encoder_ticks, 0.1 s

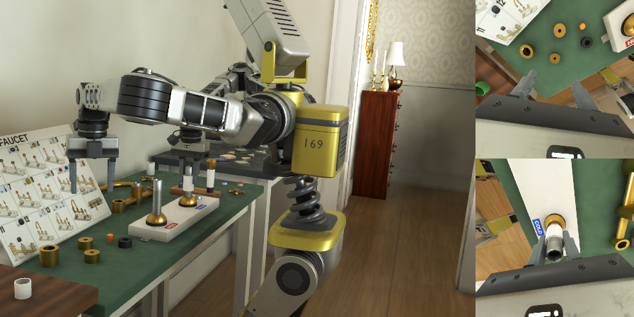R joints 108 35 -117 122 -85 68 -8, 350 -118 113, 0 0 -100, 100 0 0, 31. L joints 123 68 -122 113 -80 84 -6, 392 319 182, 0 0 -100, -74 -68 0, 70. Torso joints 403. Base. Camera -290 1269 502, 32 -92 -20, -94 -34 6
3281,2451,711,3434,1077,2825,1955,31,3444,2824,659,3335,1137,3007,1977,70,403,0,0,2048

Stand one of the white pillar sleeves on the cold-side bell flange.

3257,2445,691,3430,1042,2802,1966,0,3444,2825,659,3336,1136,3007,1976,70,403,0,0,2048
